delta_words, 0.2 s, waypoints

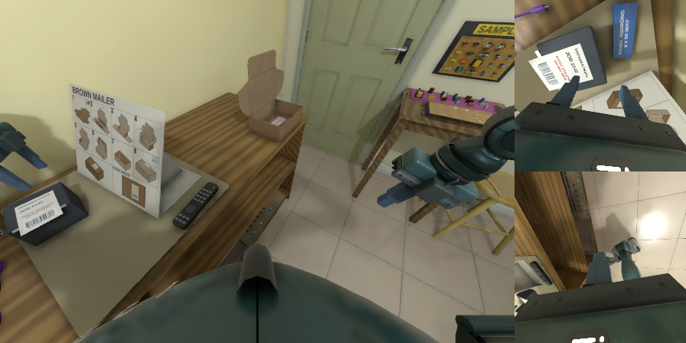R 287 318 226, -27 95 16, 82 31 -48, 0. L -589 322 310, 1 100 1, -34 0 94, 72. Base. Head 0 45. Camera 1261, 0 71 71, 100 0 0

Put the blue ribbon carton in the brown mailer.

R right 0 tipaway 0 L left 53 down 7 away 5 tipnear 1 ccw 11 tipleft 1 B500500500
